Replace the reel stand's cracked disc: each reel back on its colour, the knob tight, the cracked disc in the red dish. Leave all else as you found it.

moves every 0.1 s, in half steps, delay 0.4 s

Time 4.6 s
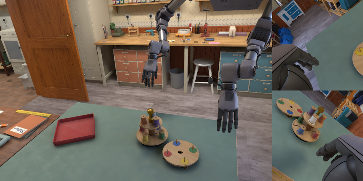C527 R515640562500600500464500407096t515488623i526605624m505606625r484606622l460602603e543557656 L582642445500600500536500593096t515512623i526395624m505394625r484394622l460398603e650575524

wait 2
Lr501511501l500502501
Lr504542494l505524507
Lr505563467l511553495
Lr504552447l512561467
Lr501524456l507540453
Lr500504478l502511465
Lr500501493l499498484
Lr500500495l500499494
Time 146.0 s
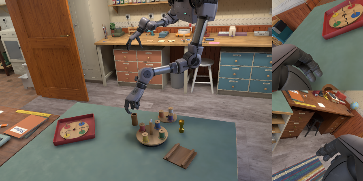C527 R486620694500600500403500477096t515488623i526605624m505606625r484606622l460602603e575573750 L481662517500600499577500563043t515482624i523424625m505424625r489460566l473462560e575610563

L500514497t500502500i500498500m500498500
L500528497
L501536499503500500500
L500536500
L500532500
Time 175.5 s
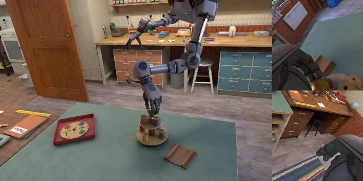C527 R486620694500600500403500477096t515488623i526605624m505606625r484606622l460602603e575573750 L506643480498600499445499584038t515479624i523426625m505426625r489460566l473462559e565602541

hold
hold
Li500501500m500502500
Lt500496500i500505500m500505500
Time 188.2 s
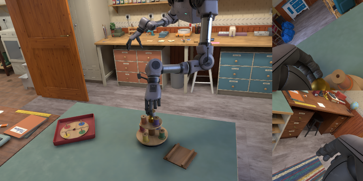C527 R486620694500600500403500477096t515488623i526605624m505606625r484606622l460602603e575573750 L505643481499600501501499600039t515480624i523426625m505427625r489460566l473462559e581605539

L500496500498422496500
L501498501498450496500
L501500501500474497500
hold
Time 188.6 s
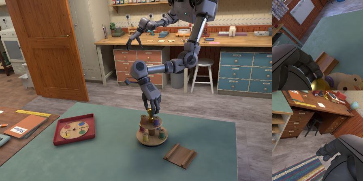C527 R486620694500600500403500477096t515488623i526605624m505606625r484606622l460602603e575573750 L505643481499600500430499571039t515480624i523426625m505427625r489460566l473462559e559599540

hold
Lt500499500i500501500m500501500
Lt500496500i500505500m500505500
hold
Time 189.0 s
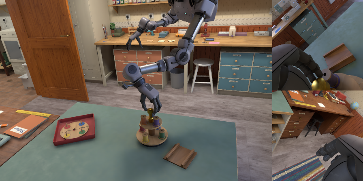C527 R486620694500600500403500477096t515488623i526605624m505606625r484606622l460602603e575573750 L505643481500600500415500553039t515480624i523426625m505427625r489460566l473462559e553595539

Lt500496500i500505500m500505500
Lt500496500i500505500m500505500
L500500500500508500500i500504500
L499502499500544500500t500498500i500501500m500501500
L500502500501582501500t501490498i500504499m500504498r500499498l500500498
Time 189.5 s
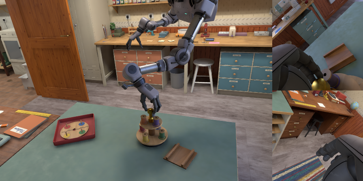C527 R486620694500600500403500477096t515488623i526605624m505606625r484606622l460602603e575573750 L505643481501600500415501553031t515477624i522431625m505431625r489460566l473462559e552595539

L501502501501600501500t501483495i499508497m500508496r500500497
L500500500499604501500t501482495i499509497m500509496l500500497
L501500499499602501500t501481495i499511497m500510497r500500497
L501498499500602500500r500500497l500500498
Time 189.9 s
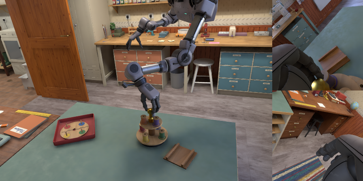C527 R486620694500600500403500477096t515488623i526605624m505606625r484606622l460602603e575573750 L505643481500600501436500577027t515475624i522433626m505434625r489460565l473462559e560600541

L501498499500602500500l500500498
L501500499501602501500r500500497l500500498
L501500499501604501500
L500500500501604501500t500481494r500499497l500499498
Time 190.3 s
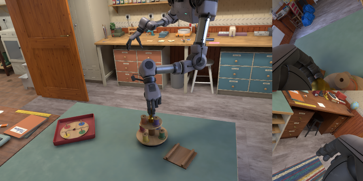C527 R486620694500600500403500477096t515488623i526605624m505606625r484606622l460602603e575573750 L505643481501600500509500600025t516474624i522434625m505435625r489460561l473462556e582606539

L500500500501604501500
L501500499503600500500
L501500499503600500500r500499499l500499498
L501500499503602500500
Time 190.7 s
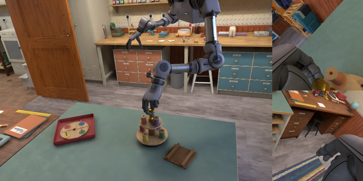C527 R486620694500600500403500477096t515488623i526605624m505606625r484606622l460602603e575573750 L505643481501600499570500571025t516474624i522434625m505435625r489460559l473462554e597602530

L503500497503602500500
L503500497504600498500r500499499l500499499
L501498499504602498500
L500498497503602500500
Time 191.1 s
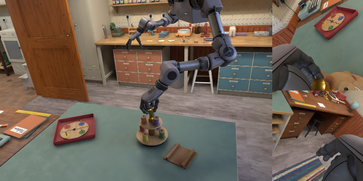C527 R486620694500600500403500477096t515488623i526605624m505606625r484606622l460602603e575573750 L505643481501600498600499502024t515474624i522434625m505435625r488459557l473461552e605590513

L500500497501602499500
L500500497500604497500
L500498497501602496500
L500498500501594496500
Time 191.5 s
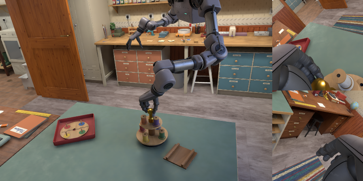C527 R486620694500600500403500477096t515488623i526605624m505606625r484606622l460602603e575573750 L505643481499600499567500425024t515473624i522433625m505434625r488457556l472460551e584585507

L501496501500560497500
L501496501500524497500
hold
hold
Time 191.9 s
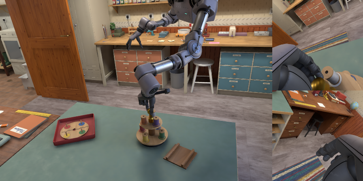C527 R486620694500600500403500477096t515488623i526605624m505606625r484606622l460602603e575573750 L505644480499600500498500400024t516473624i522433625m505434625r488457556l472460551e553577513

hold
hold
L500498500500498500500t500490498i500506499m500506498
Lt500499500i500501500m500501500
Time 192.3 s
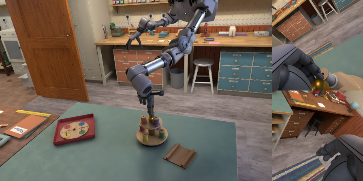C527 R486620694500600500403500477096t515488623i526605624m505606625r484606622l460602603e575573750 L505643481500600500487500401025t515474624i522434625m505434625r488457556l472460551e549574514

L500498500500498500500t500500499i500499500m500499500
L499498499500492500500t500500499i500499500m500499500
L500500497500476500500i500499500m500499500
L501500499499454499500t500501500i500499500m500499500
L501502499499428499500t500504501i500495500m500495500
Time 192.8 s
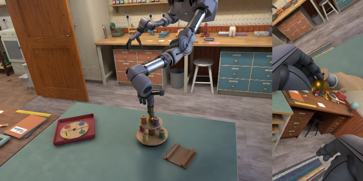C527 R486620694500600500403500477096t515488623i526605624m505606625r484606622l460602603e575573750 L505643481500600500488500401027t515475624i522433626m505434626r488457556l472460551e549574514

L501502499499408501500t500505500i501494499m500493499r500502504l500502504
L501500499500398503500t500503500r500503506l500501504
L501500501502398504500i500499500m500498500r500502508l500501505
L500500503502396504500l500501505
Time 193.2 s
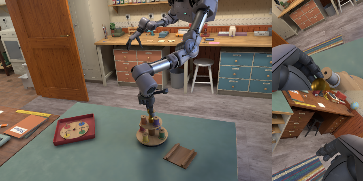C527 R486620694500600500403500477096t515488623i526605624m505606625r484606622l460602603e575573750 L505643481501600499514499401030t515476623i522431626m505432626r488457556l472460551e557578512

L500500503500394503500m500501500r500500504
L499500501500398503500t500500501l500501503
L497500503500402503500r500500502
L499500501500400503500l500500501
